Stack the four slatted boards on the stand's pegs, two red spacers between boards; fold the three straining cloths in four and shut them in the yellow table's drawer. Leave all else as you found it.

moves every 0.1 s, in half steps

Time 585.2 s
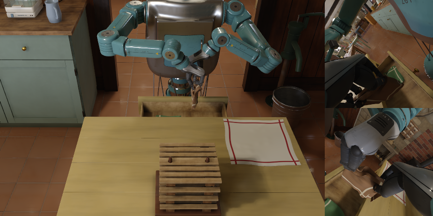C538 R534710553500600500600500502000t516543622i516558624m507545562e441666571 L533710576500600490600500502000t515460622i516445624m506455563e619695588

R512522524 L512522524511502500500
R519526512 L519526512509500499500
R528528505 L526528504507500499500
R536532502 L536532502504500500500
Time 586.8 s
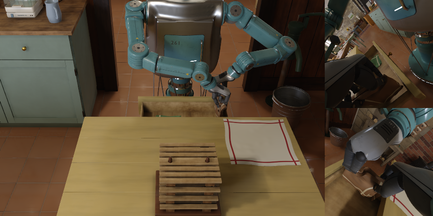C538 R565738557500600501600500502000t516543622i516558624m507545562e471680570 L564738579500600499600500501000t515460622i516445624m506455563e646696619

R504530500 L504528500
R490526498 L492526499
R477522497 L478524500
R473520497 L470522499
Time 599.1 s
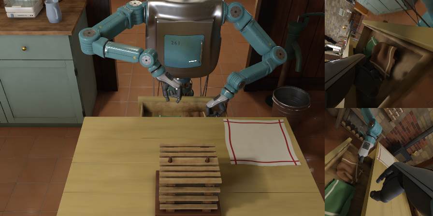C538 R510724549501599490595496468017t515524624i516569626m506543574e418671583 L562763559509594466600492502000t521455580i517452624m506456574e636709618

L500502500
hold
hold
L500504500
L497508501
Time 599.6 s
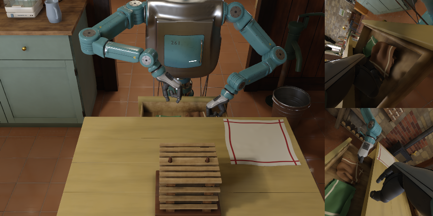C538 R510724549501599490595496468017t515524624i516569626m506543574e418671583 L562764559509594466600492502000t521455580i517452624m506456574e636709618

L494512500
L492514499
L492516499
L494516500
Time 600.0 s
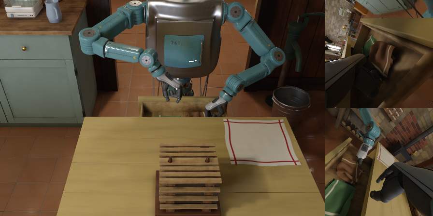C538 R510724549501599490595496468017t515524624i516569626m506543574e418671583 L560767559509594466600492502000t521455580i517452624m506456574e635711618

L496512500
L497508501
hold
L498500499
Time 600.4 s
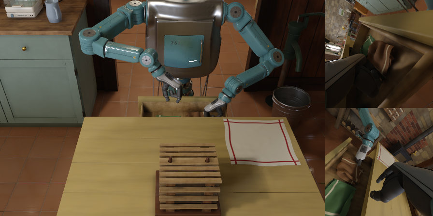C538 R510724549501599490595496468017t515524624i516569626m506543574e418671583 L559769559509594466600492502000t521455580i517452624m506456574e634711618

hold
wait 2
L500502500
L503502499
L503502499
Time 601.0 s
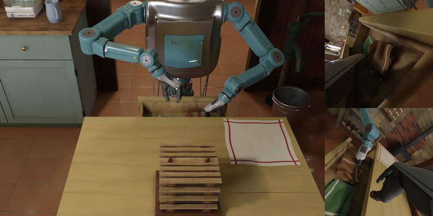C538 R510724549501599490595496468017t515524624i516569626m506543574e418671583 L560769558509594466600492502000t521455580i517452624m506456574e634712618

L501502498
L501502498
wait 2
L501502498
L502502496
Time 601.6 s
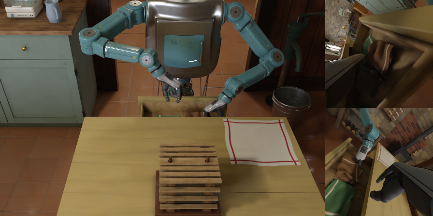C538 R510724549501599490595496468017t515524624i516569626m506543574e418671583 L560769558509594466600492502000t521456580i517453624m506456574e634712617

L501502492
R501500498 L500502489i500499500
L498500488
L498500488i500498501
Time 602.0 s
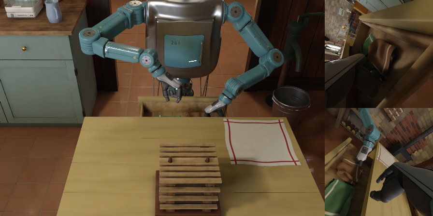C538 R510724549501599490595496468017t515524624i516569626m506543574e418671583 L560769557509594466600492502000t521456580i517454624m506456574e633712616

L499500487
L501498487i500498501
L501498487501500498500i499498501
L499500487
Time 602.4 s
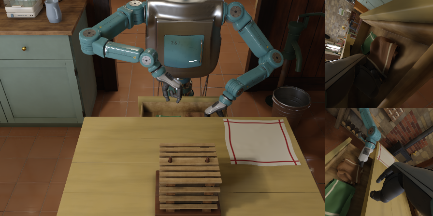C538 R510724549501599490595496468017t515524624i516569626m506543574e418671583 L560769553509594466600491502000t521456580i517452625m506456574e632712614

L498500488
L500500489
L499502487i500499500
L499504487
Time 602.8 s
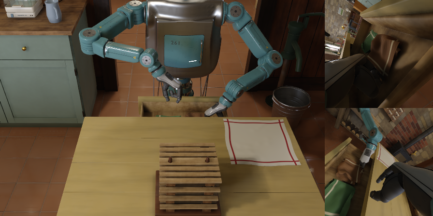C538 R510724549501599490595496468017t515524624i516569626m506543574e418670583 L559769551509594466600491502000t521456580i517453624m506456574e631712613

L496502488
L496502488
L496502490
L497502492
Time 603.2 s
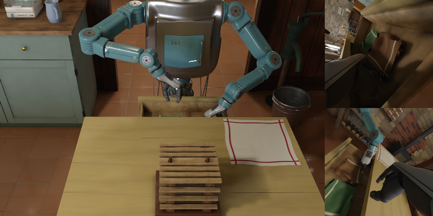C538 R510724549501599490595496468017t515524624i516569626m506543574e418670583 L559769548509594466600491502000t521456580i518455624m506456574e629712611

hold
hold
hold
L501488503499502502500i499496501
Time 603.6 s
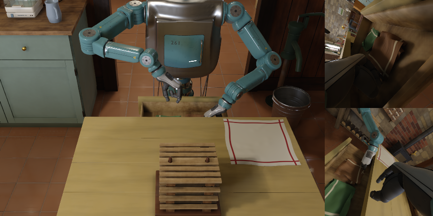C538 R510724549501599490595496468017t515524624i516569626m506543574e418671583 L558769548509594466600491502000t521456580i518455624m506456574e629712611

L500474506501502503500
L498456514503500503500i499497501
L497446523504498506500i500498501
L496442526509496510500
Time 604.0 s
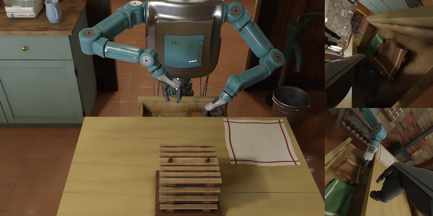C538 R510724549501599490595496468017t515524624i516569626m506543574e418671583 L558759552506595468600495502000t521456580i517453624m506456574e632709611

L493442527512494512500
L493442523515492511500
L492440518516490509500
L492440510512486507500
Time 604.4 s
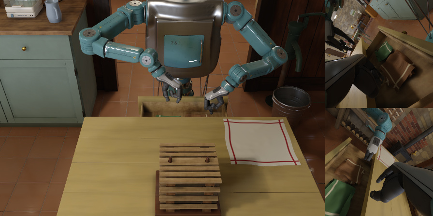C538 R510724549501599490595496468017t515524624i516569626m506543574e418671583 L556746557500598478600502509000t521456580i518452625m506456574e635706611

L490440502510484506500
L489440495511484505500
L490440494509482504500
L489438491509478504500
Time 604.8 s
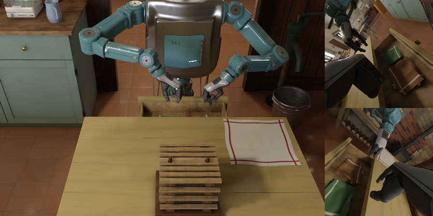C538 R510724549501599490595496468017t515524624i516569626m506543574e418671583 L554733556499599486597504523000t521456580i518452625m506456574e635703607

L489442489507476503500
L492456488506482502500
L495470491504488502500
L497484497
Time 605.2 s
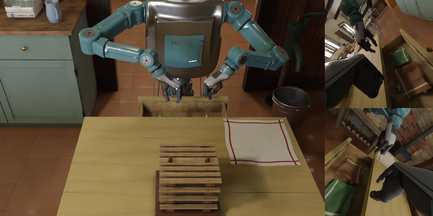C538 R510724549501599490595496468017t515524624i516569626m506543574e418671583 L552724554499599489594504535000t521456580i518452625m506456574e633701603

L498496499500498500500
hold
hold
L501508503497506497500
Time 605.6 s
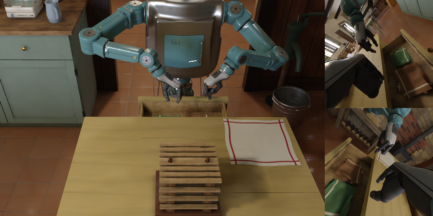C538 R510724549501599490595496468017t515524624i516569626m506543574e418671583 L552725554500599489594504534000t521456580i518452625m506456574e632701602

L503516503492512494500
L506526507485520489500
L508534508481524488500
L510538508481524488500
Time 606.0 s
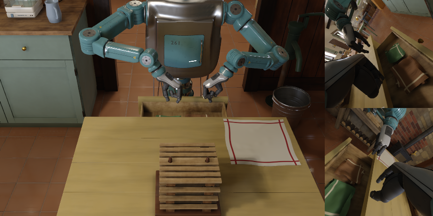C538 R510724549501599490595496468017t515524624i516569626m506543574e418671583 L554730555504598479598500522000t521456580i518452625m506456574e634702604

L508540508483524489500
L508540506485522489500
L509540504487518490500
L507540503490514494500
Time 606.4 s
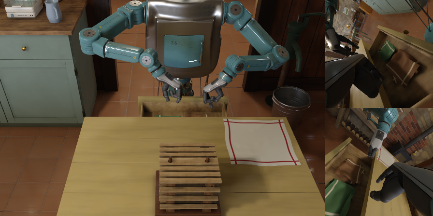C538 R510724549501599490595496468017t515524624i516569626m506543574e418671583 L556739556508594466600493505000t521456580i518452625m506456574e635703608

L507540503493510495500
L508540501495506496500
L507542499
L507542494
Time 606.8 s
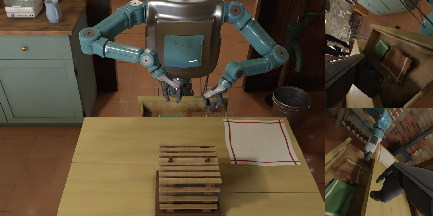C538 R510724549501599490595496468017t515524624i516569626m506543574e418671583 L557748556508593463600491501000t521456580i518452625m506456574e636705611

L508542492
L506542492
L506544490
L505544487
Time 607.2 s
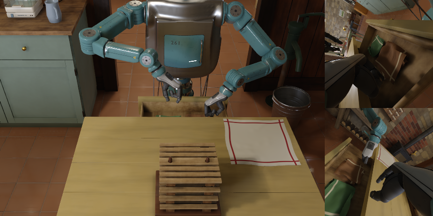C538 R510724549501599490595496468017t515524624i516569626m506543574e418671583 L559758554508593463600491501000t521456580i518452625m506456574e635707613

L505542487
L505542489
L506540492
L502530494
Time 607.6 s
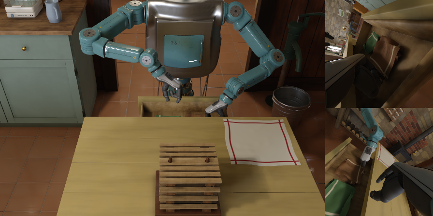C538 R510724549501599490595496468017t515524624i516569626m506543574e418671583 L560767551508593463600491501000t521456580i518452625m506456574e633710613

L502520496
L501510498
hold
L500500500
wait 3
L501502498
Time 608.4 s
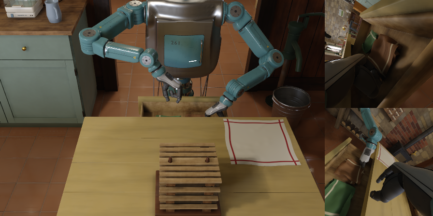C538 R510724549501599490595496468017t515524624i516569626m506543574e418671583 L560769551508593463600491501000t521456580i518452625m506456574e632711613

hold
L501502498
L503502499
L503502499
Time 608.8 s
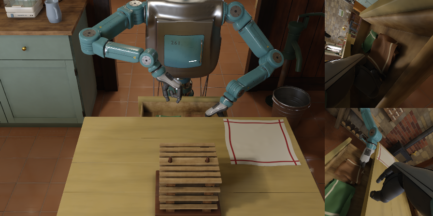C538 R510724549501599490595496468017t515524624i516569626m506543574e418671583 L560769551508593463600492501000t521456580i518452625m506456574e632711613

hold
L500502500
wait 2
Li499500500
L499502497
L495502496
L492502492
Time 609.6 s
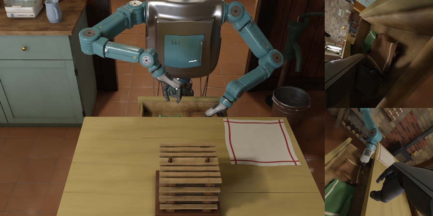C538 R510724549501599490595496468017t515524624i516569626m506543574e418671583 L560769550508593463600491501000t521456580i517454624m506456574e632711613

L492502492i499498501
L492502492
L492502494i499497501
L490502494
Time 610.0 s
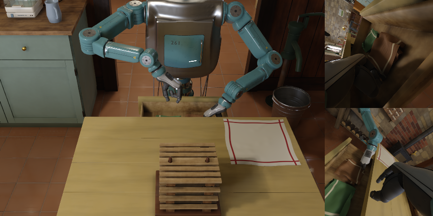C538 R510724549501599490595496468017t515524624i516569626m506543574e418671583 L558769549508593463600491501000t521456580i518454624m506456574e630712612

L492502492i499496501
L492504492
L493504495i499496501
L495502496
